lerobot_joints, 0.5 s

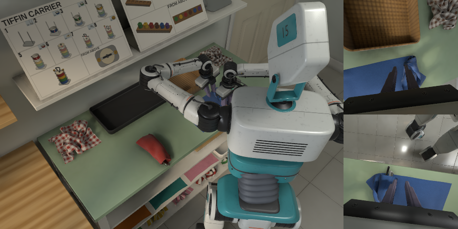R joints 91 -14 -99 73 -90 86 -139, 399 130 820, 7 -7 -99, -72 68 -10, 30. L joints 93 57 -103 109 85 -62 -80, 493 212 827, 24 -22 -95, 69 -65 32, 27. Torso joints 292. Base. Camera -703 302 1942, 67 7 -74, 11 -99 0
{"right_j1.pos": 91.4, "right_j2.pos": -14.0, "right_j3.pos": -98.9, "right_j4.pos": 73.5, "right_j5.pos": -90.3, "right_j6.pos": 85.5, "right_j7.pos": -139.1, "right_grip.pos": 23, "left_j1.pos": 93.4, "left_j2.pos": 57.0, "left_j3.pos": -102.6, "left_j4.pos": 109.3, "left_j5.pos": 85.2, "left_j6.pos": -61.6, "left_j7.pos": -79.8, "left_grip.pos": 21, "t1.pos": 292.2, "forward.pos": 0.0, "left.pos": 0.0, "turn_left.pos": 0.0}

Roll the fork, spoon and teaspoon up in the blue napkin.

{"right_j1.pos": 93.6, "right_j2.pos": -6.6, "right_j3.pos": -93.4, "right_j4.pos": 78.6, "right_j5.pos": -85.5, "right_j6.pos": 87.1, "right_j7.pos": -141.8, "right_grip.pos": 37, "left_j1.pos": 100.4, "left_j2.pos": 50.0, "left_j3.pos": -103.5, "left_j4.pos": 102.4, "left_j5.pos": 94.7, "left_j6.pos": -78.7, "left_j7.pos": -81.7, "left_grip.pos": 23, "t1.pos": 292.8, "forward.pos": 0.0, "left.pos": 0.0, "turn_left.pos": 0.0}
